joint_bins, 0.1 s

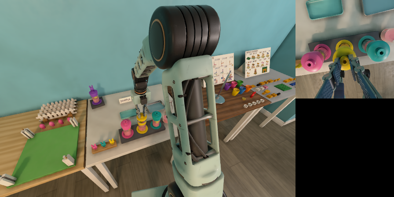R joints -11 25 0 109 0 46 -5, 483 85 185, 1 0 -100, 27 -96 0, 23. Torso joints 375. Base. Camera 3 122 739, 74 -12 -66, -16 -99 0

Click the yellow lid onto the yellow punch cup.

128 130 128 129 128 125 128 22 128 128 128 128
